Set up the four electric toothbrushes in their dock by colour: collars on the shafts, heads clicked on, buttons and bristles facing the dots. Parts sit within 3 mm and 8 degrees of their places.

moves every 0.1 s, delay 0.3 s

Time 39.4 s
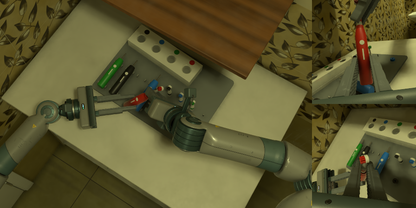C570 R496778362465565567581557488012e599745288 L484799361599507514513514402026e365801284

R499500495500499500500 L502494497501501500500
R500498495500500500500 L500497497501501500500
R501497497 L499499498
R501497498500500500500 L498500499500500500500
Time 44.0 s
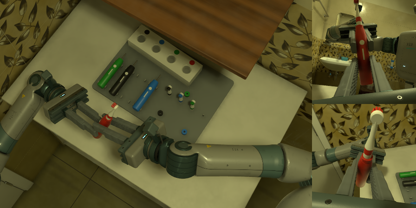C570 R462755331422540547560528575026e599735289 L463763327574472438432469433026e371791295

hold
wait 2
L499499499500500500514
hold
hold
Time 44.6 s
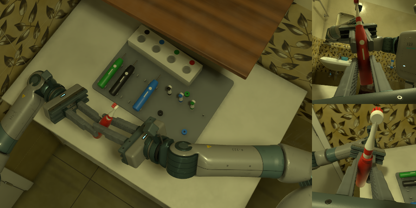C570 R462755331421540547560528575026e599735289 L463763327574472438432469433026e371791295

hold
hold
hold
L499499499
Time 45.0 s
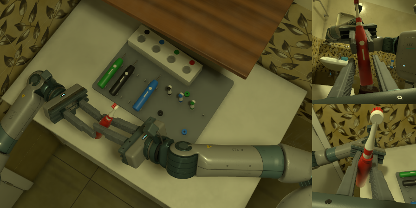C570 R462756331422540547560528575026e599735289 L463763327574472438432469433040e371791295

R500498498 L496500502
R502498497 L492502505
R505498498500501500500 L485504511e501492505
R510499501500503500500 L481506514e501490506
